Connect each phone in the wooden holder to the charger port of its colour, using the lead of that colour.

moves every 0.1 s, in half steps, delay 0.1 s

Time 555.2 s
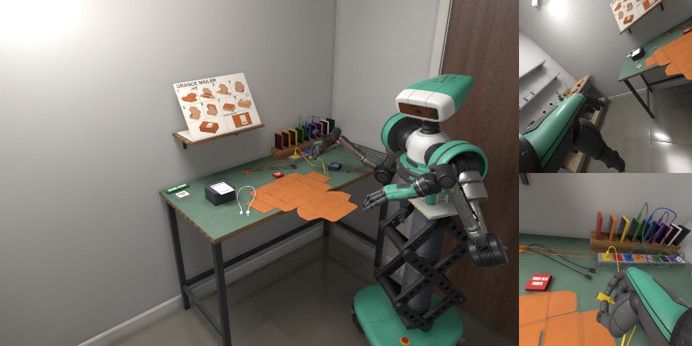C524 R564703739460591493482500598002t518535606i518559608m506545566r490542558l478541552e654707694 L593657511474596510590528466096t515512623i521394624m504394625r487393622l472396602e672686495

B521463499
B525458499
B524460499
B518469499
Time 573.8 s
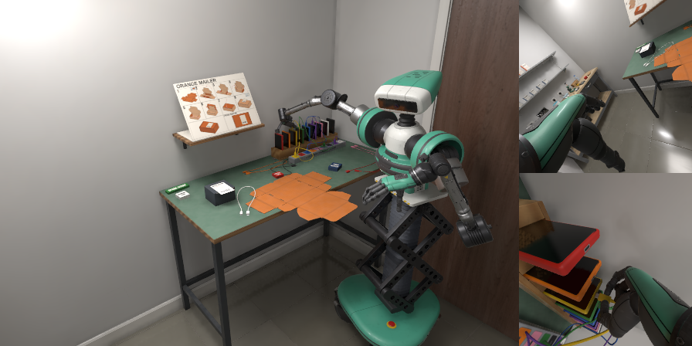C524 R546682824572556541446508584001t518535606i519559607m506545563r490543556l478541551e590619740 L596657526473596506594527481096t515512623i521394624m504394625r487393622l472396602e678686523

R500494500t501506497i500494497m500501499
Rt501504498i500496498
hold
Rm500500501l500500501
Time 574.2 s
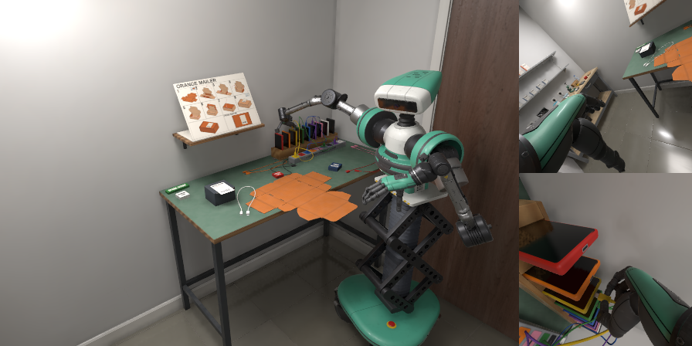C524 R546682824572556541446508584002t518535606i518559607m506545562r490543556l478541551e590619740 L596657526473596506594527481096t515512623i521394624m504394625r487393622l472396602e678686523

hold
hold
R500500500507498498500
R500498500513494492500
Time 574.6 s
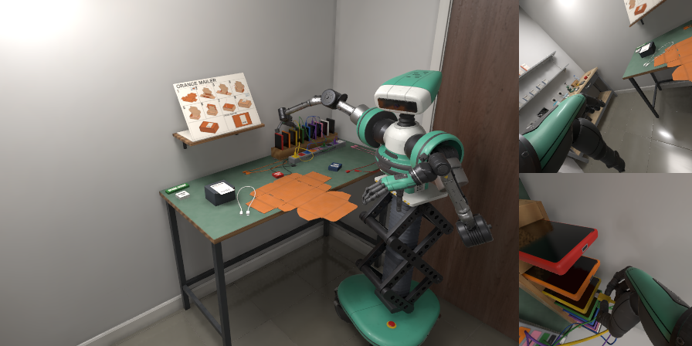C524 R546681824572555542446507584002t518535606i518559607m506545563r490543556l478541551e590619740 L596657526473596506594527481096t515512623i521394624m504394625r487393622l472396602e678686523

R500500500516494492500
R500500500515494494500
R502500501511496496500
hold
